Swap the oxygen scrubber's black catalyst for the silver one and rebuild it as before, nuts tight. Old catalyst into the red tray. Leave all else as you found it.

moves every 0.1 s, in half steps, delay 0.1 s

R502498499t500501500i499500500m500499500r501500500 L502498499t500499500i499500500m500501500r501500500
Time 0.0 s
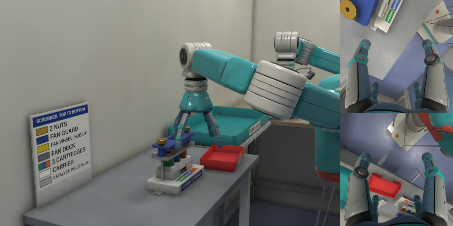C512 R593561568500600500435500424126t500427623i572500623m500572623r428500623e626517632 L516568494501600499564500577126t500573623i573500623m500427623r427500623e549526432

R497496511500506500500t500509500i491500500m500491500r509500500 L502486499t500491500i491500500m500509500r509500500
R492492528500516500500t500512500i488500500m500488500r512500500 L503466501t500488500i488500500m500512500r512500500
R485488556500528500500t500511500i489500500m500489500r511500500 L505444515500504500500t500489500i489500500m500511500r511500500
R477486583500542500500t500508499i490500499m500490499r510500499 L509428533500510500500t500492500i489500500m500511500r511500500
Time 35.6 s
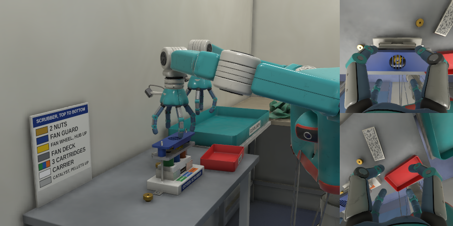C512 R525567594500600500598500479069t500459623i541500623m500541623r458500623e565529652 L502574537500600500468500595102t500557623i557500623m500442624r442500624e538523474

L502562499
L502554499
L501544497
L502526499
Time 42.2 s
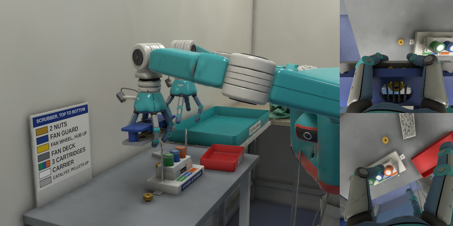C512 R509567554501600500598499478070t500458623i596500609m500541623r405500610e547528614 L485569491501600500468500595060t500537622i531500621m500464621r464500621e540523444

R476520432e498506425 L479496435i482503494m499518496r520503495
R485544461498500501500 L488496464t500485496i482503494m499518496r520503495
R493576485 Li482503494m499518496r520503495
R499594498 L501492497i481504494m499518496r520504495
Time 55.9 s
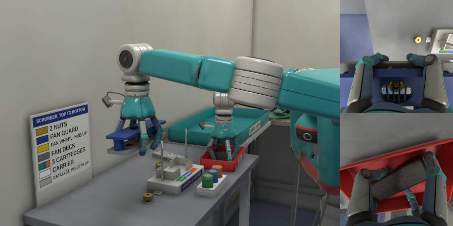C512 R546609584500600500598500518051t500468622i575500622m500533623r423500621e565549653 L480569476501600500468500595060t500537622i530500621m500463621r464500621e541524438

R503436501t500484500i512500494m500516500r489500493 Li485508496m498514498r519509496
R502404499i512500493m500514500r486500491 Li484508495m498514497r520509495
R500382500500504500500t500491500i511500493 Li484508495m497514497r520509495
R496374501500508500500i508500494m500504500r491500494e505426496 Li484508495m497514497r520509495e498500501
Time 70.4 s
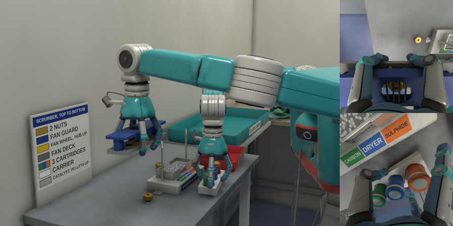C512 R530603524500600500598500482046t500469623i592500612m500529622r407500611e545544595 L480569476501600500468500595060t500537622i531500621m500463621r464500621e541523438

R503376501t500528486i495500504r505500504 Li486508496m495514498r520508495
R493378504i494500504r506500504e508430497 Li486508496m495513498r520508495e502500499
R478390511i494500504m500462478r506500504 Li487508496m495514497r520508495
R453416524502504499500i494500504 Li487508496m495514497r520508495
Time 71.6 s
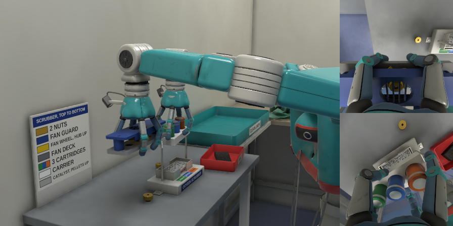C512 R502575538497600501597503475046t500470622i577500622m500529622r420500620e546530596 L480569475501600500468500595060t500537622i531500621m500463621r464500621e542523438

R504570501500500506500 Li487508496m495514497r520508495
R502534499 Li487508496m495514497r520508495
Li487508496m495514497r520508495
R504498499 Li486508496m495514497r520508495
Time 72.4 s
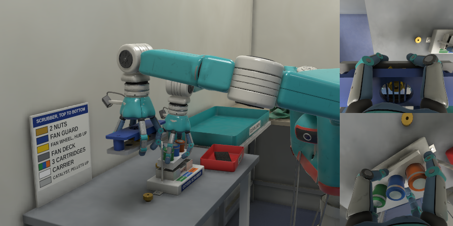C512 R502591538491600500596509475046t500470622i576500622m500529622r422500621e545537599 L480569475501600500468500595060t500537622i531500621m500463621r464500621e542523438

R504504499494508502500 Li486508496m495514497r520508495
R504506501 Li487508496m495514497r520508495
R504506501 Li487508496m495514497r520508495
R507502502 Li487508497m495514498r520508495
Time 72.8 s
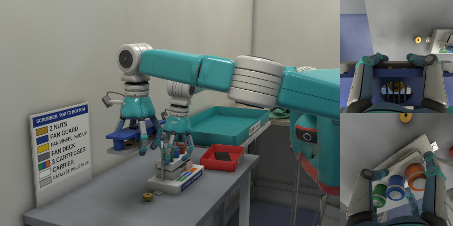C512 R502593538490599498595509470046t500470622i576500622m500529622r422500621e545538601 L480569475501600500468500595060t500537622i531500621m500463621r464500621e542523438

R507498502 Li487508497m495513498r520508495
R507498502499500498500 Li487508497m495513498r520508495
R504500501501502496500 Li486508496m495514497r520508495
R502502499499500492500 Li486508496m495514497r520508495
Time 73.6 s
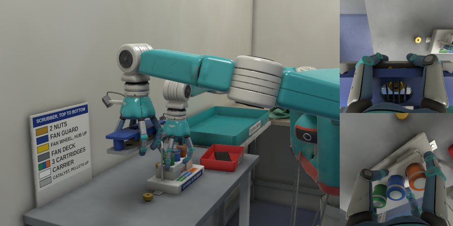C512 R502596538497600497595502470046t500470622i576500622m500529622r422500621e544541600 L480569476501600500468500595060t500537622i531500622m500463621r464500621e541523438

R503502501 Li486508496m495514497r520508495
Li486508496m495514497r520508495
Li486508496m495514497r520508495
Li486508496m495514498r520508495
Li486508496m495513498r520508495
R503504501t500515494m500479492 Li486508496m495513498r520508495
R503504501502498499500t500499500m500499500 Li486508496m495514497r520508495
Rt500498500m500501500 Li486508496m495514497r520508495
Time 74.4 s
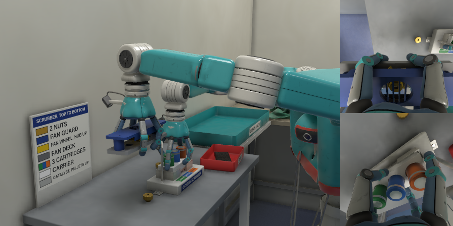C512 R502596538499600497595501470046t500470622i576500622m500529622r422500621e544542599 L480569475501600500468500595061t500537622i531500622m500463621r464500621e541523438

R501504502500500500500t500498500m500503500 Li486508496m495514497r520508495
R501492502t500497500m500503500 Li486508496m495514497r520508495
R503470501t500492500i506500497m500508500r495500497 Li486508496m495513498r520508495
R502446499t500492500i512500493m500509500r490500494 Li486508496m495513498r520508495
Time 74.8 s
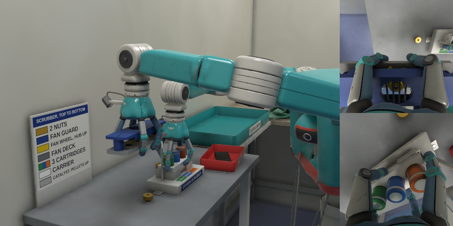C512 R502597538499600497595500470052t500467622i576500622m500533623r422500621e544542599 L480569476501600500468500595060t500537622i531500622m500463621r464500621e541523438

R502430499i516500490r486500491 Li486508496m495513498r520508495
R502412499e503450491 Li486508496m495514497r520508495
R503398501t500499501i510500493r492500494e507438489 Li486508496m495514497r520508495
R507404508i506500495r495500496e509446501 L508496510i486508496m495514497r520508495
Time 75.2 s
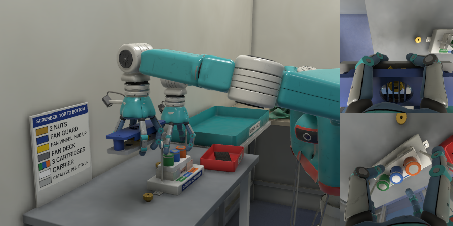C512 R502583538499600497595500470068t500459622i589500614m500541623r409500613e545534598 L480569476501600500468500595061t500537622i531500622m500463621r464500621e542523438

R514428525r496500497e505468522 L513496527i486508496m495513498r520508495
R522458554502498499500i502500498e503486554 L519496553i486508496m495513498r520508495
R534480584502496499500i502500498e507494590 L529492581i486508496m495513498r520508495
R544496603502494499500i502500498r498500498e517498615 L539494601i486508496m495514497r520508495
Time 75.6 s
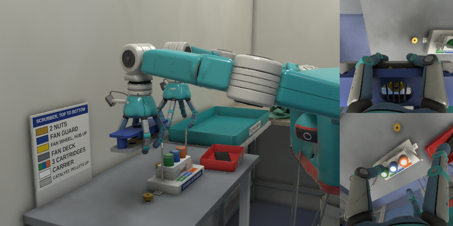C512 R504567544499600498596500471069t500459623i593500611m500541623r405500610e546526603 L482569481501600500468500595061t500537622i531500622m500463621r464500621e541522440

R548498613502494499500i502500498 L544494610i486508496m495514497r520508495
R548496613502494499500 L543494612i486508496m495514497r520508495
R550496612i502500498 L544496614i486508496m495513498r520508495
R547498611502496499500 L544496614i486508496m495513498r520508495
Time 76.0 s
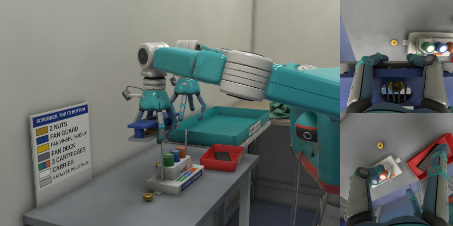C512 R514567567499600499597501475069t500459623i592500612m500541623r405500610e552526629 L490569504501600500468501595060t500537622i531500622m500463621r464500621e539521451

R545498605502494499500i502500498 L543496612i486508496m495513498r520508495
R539498588i502500498e554498575 L541496605i486508496m495514497r520508495
R529496564501496497500e542496551 L536500589i486508496m495514497r520508495
R516496537e523496526 L526510561i486508496m495514497r520508495
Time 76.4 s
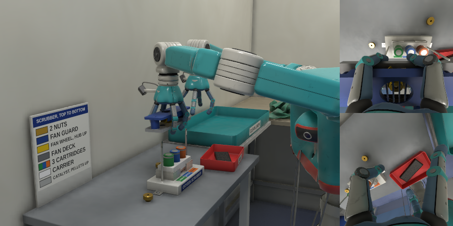C512 R523567589499600499598501478069t500459623i591500613m500541623r405500610e563527649 L499569528501600500468501595061t500537622i531500622m500463621r464500621e538521468

R506496513 L513522532i486508496m495513498r520508495
R503498501i504500497 L506524513i486508496m494513498r520508495
L503510503502502499500i486508496m494513498r520508495
Li486508496m494514497r520508495
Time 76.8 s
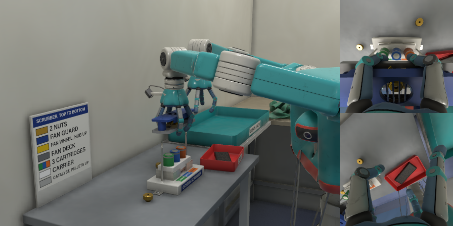C512 R525567594500600500598500479069t500459623i590500614m500541623r405500610e566526652 L502573537501600500468501595060t500537622i531500621m500463621r464500621e538523475

Ri503500497 Li486508496m494514497r520508495
Ri503500497 Li486508496m494514497r520508495
Ri503500497 L502496499i486508496m494513498r520508495
Rt500499500 Li486508496m494513498r520508495
Rt500495501i501500500m500505502r501500501 Li486508496m494513498r520508495
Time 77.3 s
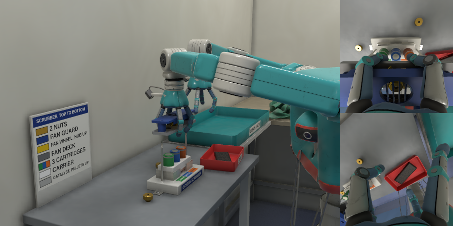C512 R525567594500600500598500479069t500459623i593500612m500541623r405500610e566526652 L502574537501600500469500595060t500537622i531500621m500463621r464500621e538523474

Rt500485502i493500505m500515503r508500506 Li486508496m494514497r520508495
Rt500478502i484500510m500525502r517500511 Li486508496m494514497r520508495
Rt500475499i481500511m500526499r520500512 Li486508496m494514497r520508495
Rt500482498r515500508 Li486508496m494513498r520508495
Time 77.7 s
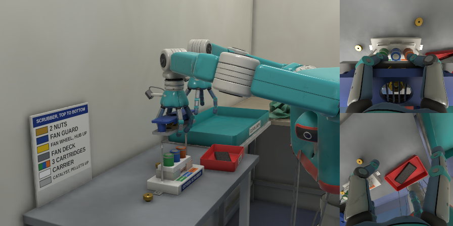C512 R525567594500600500598500479105t500441626i584500618m500559626r415500617e566526652 L502574537501600500469500595060t500537622i531500621m500463621r464500621e538523474

Li486508496m494513498r520508495
Rt500496499 Li486508496m494513498r520508495
Li486508496m494513497r520508495
Rt500504499i495500500m500497499r505500500 L503496501499500503500i486508496m494514497r520508495
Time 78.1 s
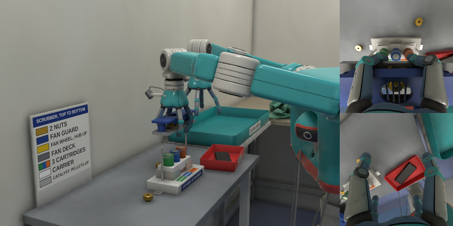C512 R525567594500600500598500479126t500427624i573500623m500572624r427500623e566526652 L502574537501600500469500595061t500537622i531500621m500463621r464500621e538523474

Rt500512500i487500500m500489500r513500500 L503506501500500506500i486508496m494514497r520508495
L503514501503500509500i486508496m494513498r520508495
Rt500510499i489500499m500489499r511500499 L500518500i486508496m494513498r520508495
Rt500507499i489500499m500490499r511500499 L500516500i486508496m494513498r520508495
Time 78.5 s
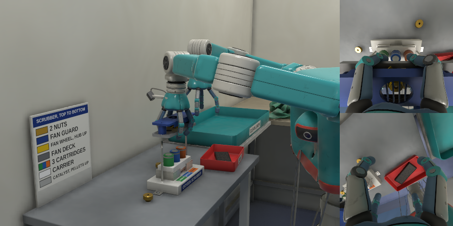C512 R525567594500600500598500479110t500438624i561500623m500562624r439500623e566526652 L502576538496600501469498595060t500537622i531500621m500463621r464500621e538524473

Rt500506500i488500500m500490500r512500500 L503516501i486508496m494513497r520508495
Rt500505500i488500500m500488500r513500500 L502514499i487508496m494514497r520508495
Rt500506500i487500500m500488500r513500500 L502514499i487508496m494514497r520508495
Rt500507500i488500500m500488500r512500500 L503514501i487508496m494513498r519508495
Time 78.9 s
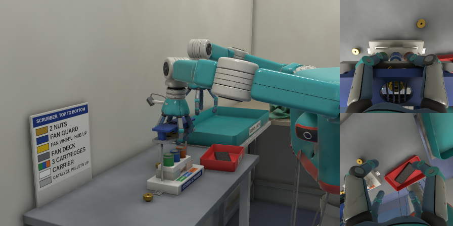C512 R525567594500600500598500479091t500446623i548500623m500550623r452500623e566526652 L502581538496600501469497595060t500537622i531500621m500463621r464500621e537526473

Rt500508500i495500500m500490500r505500500 L503506501i487508496m494513498r519508495
Rt500509500i495500500m500495500r505500500 Li486508497m494513498r519508496
Rt500509500m500496500 Li487508497m494513498r519508496
Rt500499500i499500500m500498500r501500500 Li487508497m494514498r519508496
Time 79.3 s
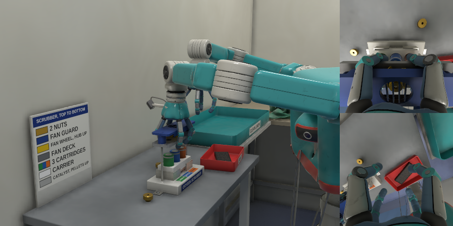C512 R525567594500600500598500479071t500455623i540500623m500539623r460500623e566526652 L502583538496600502469497595060t500536621i531500622m500463621r464500621e537527472

Rt500507499i487500498m500487497r513500498 Li486508496m494514498r519508496
Rt500503500i499500500m500499500r501500500 Li486508496m494514497r519508495
Rt500509499i490500498m500490498r510500498 L502496499i486508496m494514497r519508495
Rt500502500i505500501m500505501r495500501 L503498501i486508496m494514497r519508495
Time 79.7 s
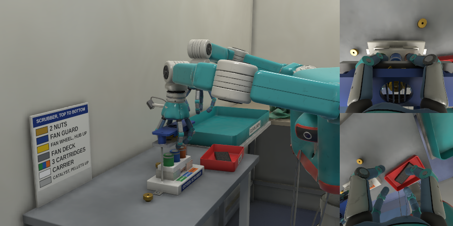C512 R525567594500600500598500479059t500461623i534500622m500533622r467500622e566526652 L502583538496600501469497595060t500537621i531500622m500463621r464500621e537527472

L503506501i486508496m495513498r519508496
L502516499i486508496m495513498r519508496
L503522501i486508496m495513498r519508496
Ri501500500 L503524501i486508496m495514497r519508495
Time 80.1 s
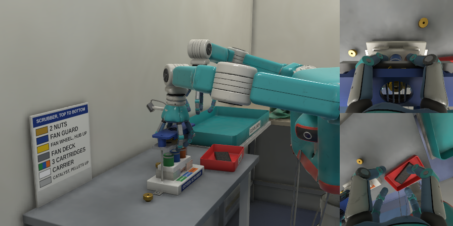C512 R525567594500600500598500479060t500463623i537500623m500536623r463500623e566526652 L502586538496600501469497595060t500537621i531500622m500463621r464500621e537528472

Rm500501500 L502526499i486508496m495514497r519508495
L502530499i486508496m495514498r519508496
L503520501i486508496m495513498r518508496
L503504501i486508496m495513498r518508496
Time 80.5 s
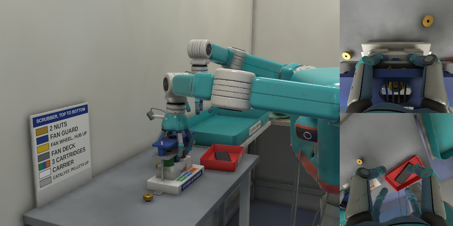C512 R525567594500600500598500479061t500463623i538500623m500537623r463500623e566526652 L502592538496600502469497595060t500536621i531500622m500463621r465500621e536532472

Li486508496m495514497r519508496
Li486508496m495514497r519508496
Li486508496m495514497r519508496
Li486508496m495513498r518508496
L502500499t500493499i493503499m497507500r510503499
Lt500499500i499500500m500500501r501500500
Lt500501500i501500500m500499500r499500500
Lt500502500i502500500m500498500r498500500
Lt500503500i503500500m500498500r498500500
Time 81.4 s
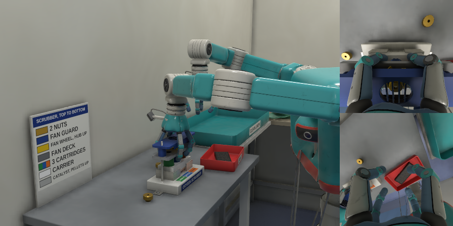C512 R525567594500600500598500479062t500463623i538500623m500537623r462500623e566526652 L502592538496600501469497595065t500539622i534500622m500460622r462500621e536532472

Lt500508500i512500500m500493500r493500500
Lt500519500i524500500m500482500r482500501
L500498500t500521500i529500499m500477500r477500500
Lt500512501i522500499r485500501
Lt500503501i506500500m500494500r495500500
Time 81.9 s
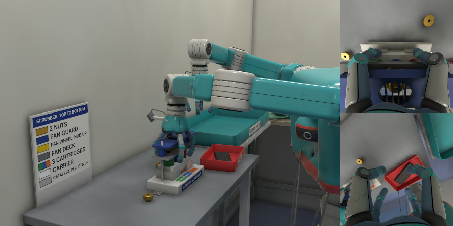C512 R525567594500600500598500479062t500463623i538500623m500537623r462500623e566526652 L502593538496600501469498595096t500555622i553500623m500446623r447500623e536532472

Lt500498501i497500501m500503501r501500501
Lm500505501
L502486499
L502466499
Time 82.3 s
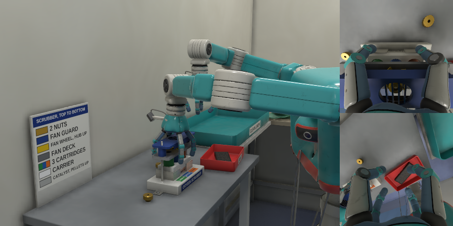C512 R525567594500600500598500479062t500463623i538500623m500537623r462500623e566526652 L502592538496600501469498595104t500558623i559500623m500440623r442500623e536532472

L503438501499500498500
L503412501498500494500
L503410501
L504428499497502497500
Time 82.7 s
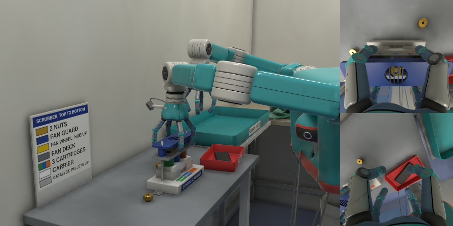C512 R525567594500600500598500479062t500463623i538500623m500537623r462500623e566526652 L502581538498600501469499595103t500558623i558500623m500442623r442500623e537526474

L504456499
L503480501
hold
hold
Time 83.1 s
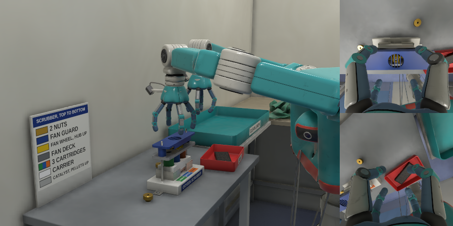C512 R525567594500600500598500479062t500463623i538500623m500537623r462500623e566526652 L502570538500600499470500595103t500558623i558500623m500442623r442500623e539522476

hold
hold
R486496488501514502500 L491496480t500493500i492500500m500508500r508500500
R466496473501530502500 L480496458500498500500t500490500i488500500m500512500r511500500
R438498453500552500500 L466498429t500490500i488500500m500511500r511500500
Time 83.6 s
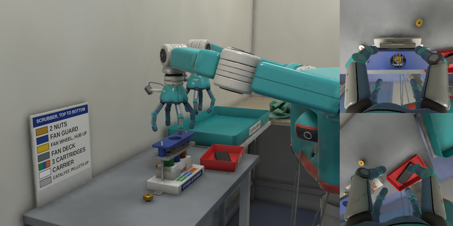C512 R523567593500600500596500472062t500463623i538500623m500537623r462500623e565526651 L501570535499600499469500595096t500555623i555500623m500445623r445500623e538522475

R419498440500570500500 L457498409t500493500i488500500m500512500r511500500
R407498429500582500500 L450496394t500495500i489500500m500511500r511500500
R404498426501584502500 L449498390502498499500t500496500i495500500m500505500r505500500
R410512431501580502500 L453508402t500494500i495500500m500505500r505500500
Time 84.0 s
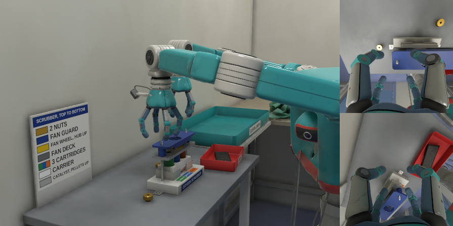C512 R505567580500600500569500427062t500463623i538500623m500537623r462500623e554526635 L491570515500600500469500595073t500545623i541500623m500459623r458500623e537522462

R422532443501568502500 L462526422t500496500r503500500
R450568464499544503500e477528438 L479560454t500495500
R473598482499524503500 L491590480i496500499m500504499r504500499
R490614495 L498606494t500492498i487500497m500513497r513500497
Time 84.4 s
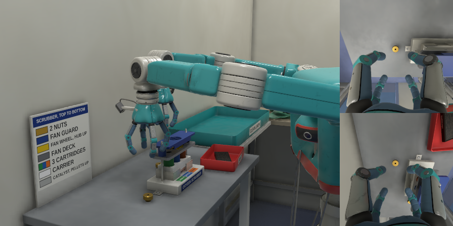C512 R491578569500600501533501405062t500463623i538500623m500537623r462500623e547529615 L484580501500600500468500595065t500540623i538500623m500462623r461500623e537527452

R497610499500502500500 L500604500t500498500i501500500m500501500r501500500
R504586499 L502582499i503500501m500497501r497500501
R504556499 L502554499r494500501
R503526501 L503526501
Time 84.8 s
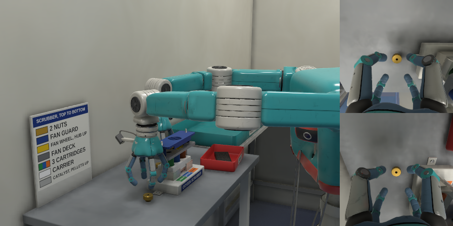C512 R490600569500600501530500405062t500463623i538500623m500537623r462500623e546542614 L484601500500600500468500595059t500537623i536500623m500464623r464500623e536538450

hold
R502498499
hold
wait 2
R502510499t500504500i495500500m500495500r505500500 L500510500t500495500i495500500m500505500r505500500
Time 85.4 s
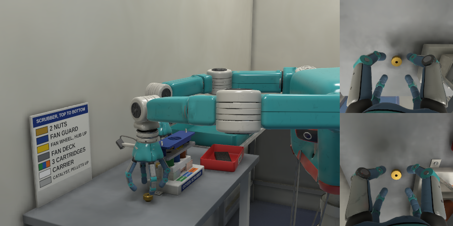C512 R490602569500600501531501405062t500463623i538500623m500537623r462500623e546544614 L484603501500600500468500595062t500537623i537500623m500462623r463500623e536540450

R502526499498500501500 L501524502
R503534501t500504500i495500500r505500500 L503534501t500495500i495500500m500506500
R501528502t500504500i495500500m500495500r505500500 L503530501t500495500i494500500m500506500r505500500
R502516499t500504500i495500500m500495500r505500500 L502518499t500495500i495500500m500506500r505500500
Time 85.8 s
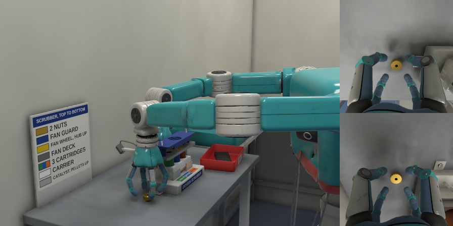C512 R490607569500600500531500405054t500466623i534500623m500533623r467500623e546547614 L484608501500600500468500595053t500533623i533500623m500467623r467500623e536542451

Rt500504500i495500500m500495500r505500500 Lt500495500i494500500m500506500r505500500
Rt500504500i495500500m500495500r505500500 Lt500495500i494500500m500506500r505500500
Rt500504500i495500500m500495500r505500500 Lt500495500i494500500m500506500r505500500
Rt500504500i495500500m500495500r505500500 Lt500495500i494500500m500506500r505500500
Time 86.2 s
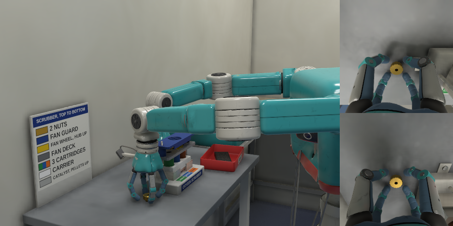C512 R490609569500600500531500405044t500471623i528500623m500528623r472500623e546548614 L484610501500600500468500595040t500527623i527500623m500473624r472500623e536544451

Rt500504500i495500500m500495500r505500500 Lt500495500i494500500m500506500r505500500
Rt500504500i495500500m500495500r505500500 Lt500495500i494500500m500506500r505500500
Rt500504500i495500500m500495500r505500500 Lt500495500i494500500m500506500r505500500
Rt500504500i495500500m500495500r505500500 Lt500495500i494500500m500506500r505500500
